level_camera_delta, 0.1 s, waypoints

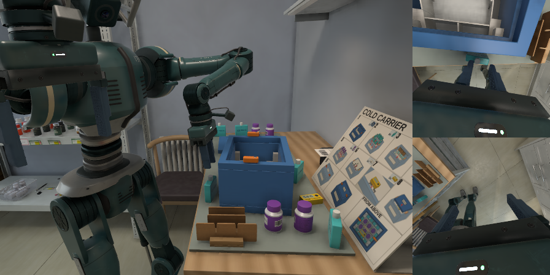R -191 96 316, 0 100 0, -49 0 -87, 110. L -6 306 708, 13 99 -5, -33 0 -94, 34. Base. Camera 445, -2 31 95, 100 5 0

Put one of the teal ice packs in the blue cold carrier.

R500500500 L501511505500500499500 B500500500
